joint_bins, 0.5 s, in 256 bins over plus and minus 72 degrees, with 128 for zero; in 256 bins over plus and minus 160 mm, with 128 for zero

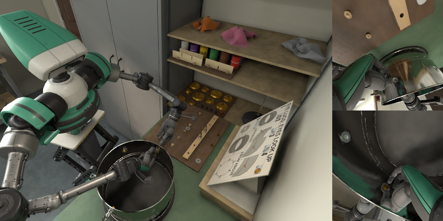R joints 78 62 -93 113 114 -34 132, 455 -45 114, 22 98 0, 1 -1 -100, 10, tips 17 29 106, 18 64 108, 6 43 74, -10 40 65, -22 39 57. L joints 56 36 -56 85 110 -78 116, 468 1 115, -22 -98 0, 9 -2 100, 0, tips 15 -40 125, 16 -54 125, 7 -45 63, -10 -43 56, -22 -42 51. Torso joints 346. Base. Camera 652 -504 833, -22 70 -68, 95 30 0

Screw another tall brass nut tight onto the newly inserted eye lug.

123 133 123 142 40 155 166 26 128 128 128 128 128 128 128 128 128 128 128 128 129 128 129 143 98 120 69 154 78 173 1 128 128 128 128 128 128 128 128 128 128 128 128 128 128 128 128 128 128 128
